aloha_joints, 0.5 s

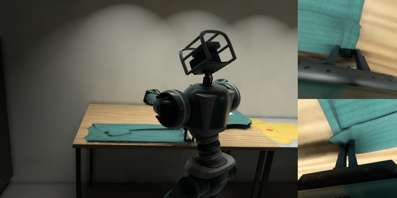R joints 93 55 -114 108 -95 69 -93, 427 -260 23, 1 0 -100, 55 84 0, 7. L joints 84 -21 -108 94 -97 79 84, 223 -157 14, 4 5 -100, -55 -83 -7, 44. Torso joints 401. Base. Camera -721 1010 695, 73 -62 -28, -63 -77 7
[1.470, -0.375, -1.878, 1.641, -1.698, 1.377, 1.465, 0.40, 1.624, 0.960, -1.984, 1.882, -1.665, 1.209, -1.627, 0.06, 0.401, 0.000, 0.000, 0.000]

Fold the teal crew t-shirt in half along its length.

[1.475, -0.369, -1.890, 1.647, -1.700, 1.385, 1.467, 0.29, 1.624, 0.960, -1.984, 1.881, -1.664, 1.210, -1.627, 0.06, 0.400, 0.000, 0.000, 0.000]
